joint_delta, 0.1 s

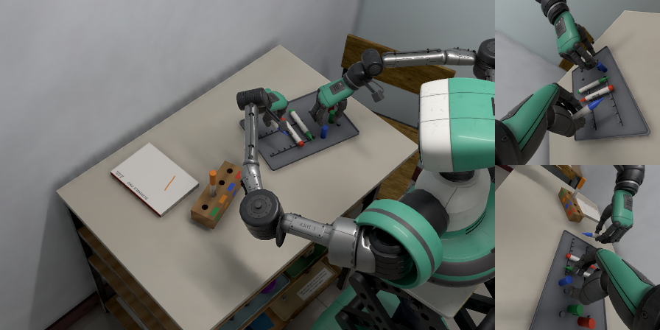R joints 90 65 -86 112 94 -50 -16, 492 -148 79, 1 2 -100, 50 87 2, 28, tips 15 25 124, 24 68 126, 6 69 125, -10 40 66, -21 39 59. L joints 86 25 -73 74 97 -63 -51, 593 -10 102, 17 -3 -98, 1 100 -3, 10, tips 15 -34 124, 20 -59 126, 4 -59 125, -13 -60 120, -28 -55 109. Torso joints 205. Base. Camera -145 918 1486, 39 -44 -80, -72 -69 3

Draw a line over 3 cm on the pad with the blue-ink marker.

R500500500501500500500500t500500500i500500500r500500500l499500500 L511558484555426530594490t502479492i499514495m500507497r500501500l500500500 B500500500
